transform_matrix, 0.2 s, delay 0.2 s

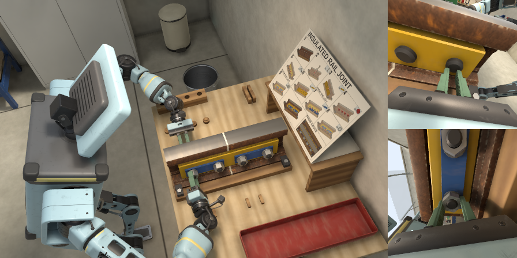R 456 -70 101, -2 100 0, 26 1 -96, 35. L 457 75 97, 2 -90 -43, -100 -3 1, 16. Base. Camera 458 -764 1316, 4 61 -79, 97 -21 -12
right matrix: 0.965 0.262 -0.017 0.456 0.015 0.009 1.000 -0.070 0.262 -0.965 0.005 0.101; gripper: 0.035
left matrix: 0.022 -0.999 0.024 0.457 -0.428 -0.031 -0.903 0.075 0.904 0.010 -0.428 0.097; gripper: 0.016
base: 0.000 0.000 0.000

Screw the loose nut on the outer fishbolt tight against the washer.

right matrix: 0.933 0.359 -0.015 0.456 0.012 0.010 1.000 -0.070 0.359 -0.933 0.005 0.101; gripper: 0.049
left matrix: 0.022 -1.000 0.021 0.456 -0.424 -0.028 -0.905 0.069 0.905 0.011 -0.425 0.097
base: 0.000 0.000 0.001
